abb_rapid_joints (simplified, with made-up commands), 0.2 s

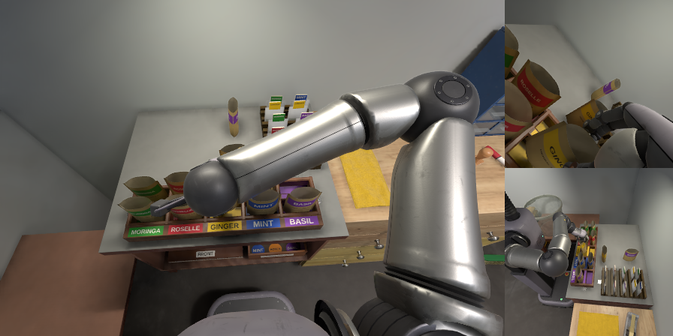R joints 109 24 82 134 -112 -91 112, 356 48 152, -1 0 -100, 100 0 -1, 28, tips 13 16 105, 20 57 105, 5 57 106, -8 35 51. Torso joints 789. Base. Head -4 57. Camera 121 -6 589, 54 -4 -84, -7 -100 0
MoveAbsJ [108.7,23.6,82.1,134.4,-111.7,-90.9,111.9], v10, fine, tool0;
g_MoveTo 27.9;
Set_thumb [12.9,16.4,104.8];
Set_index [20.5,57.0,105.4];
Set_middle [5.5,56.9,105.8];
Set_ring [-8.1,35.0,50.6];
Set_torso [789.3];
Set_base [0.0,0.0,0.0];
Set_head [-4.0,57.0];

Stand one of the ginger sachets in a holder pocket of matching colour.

MoveAbsJ [108.0,23.8,81.2,134.9,-112.8,-90.0,111.8], v30, fine, tool0;
g_MoveTo 13.5;
Set_thumb [13.0,23.7,103.9];
Set_index [19.6,54.1,105.0];
Set_middle [5.3,53.5,104.7];
Set_base [0.1,0.2,0.0];
